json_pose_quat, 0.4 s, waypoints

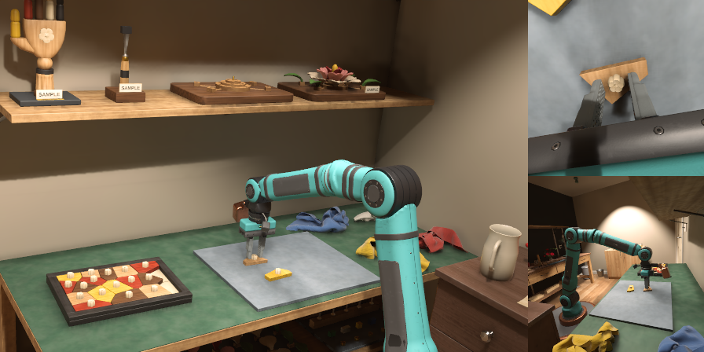R 782 -2 41, 0 1 -100, 12 99 0, 30. Camera -676 1107 896, 76 -58 -30, -58 -81 10
{"arm": {"position": [0.782, -0.002, 0.041], "rotation": [0.002, -0.059, -0.998, -0.003], "gripper": 0.030}}

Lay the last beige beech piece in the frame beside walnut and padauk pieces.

{"arm": {"position": [0.782, -0.002, 0.038]}}
